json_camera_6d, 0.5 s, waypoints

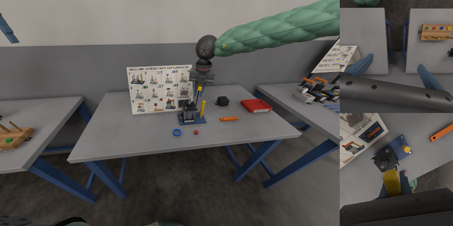R 146 -99 584, 0 76 65, 98 13 -15, 17. L -598 -258 392, 0 76 65, -99 -7 8, 110. Base. Camera 507, 0 -76 -65
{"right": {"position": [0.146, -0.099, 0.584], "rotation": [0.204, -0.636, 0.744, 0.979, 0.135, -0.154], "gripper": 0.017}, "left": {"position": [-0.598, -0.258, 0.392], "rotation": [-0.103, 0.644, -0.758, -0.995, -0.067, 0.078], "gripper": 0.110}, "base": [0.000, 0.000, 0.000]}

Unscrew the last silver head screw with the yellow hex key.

{"right": {"position": [0.147, -0.099, 0.584], "rotation": [0.974, -0.146, 0.173, 0.227, 0.632, -0.741], "gripper": 0.000}, "left": {"position": [-0.599, -0.258, 0.393], "rotation": [-0.103, 0.644, -0.758, -0.995, -0.068, 0.077], "gripper": 0.110}, "base": [0.000, 0.000, 0.000]}
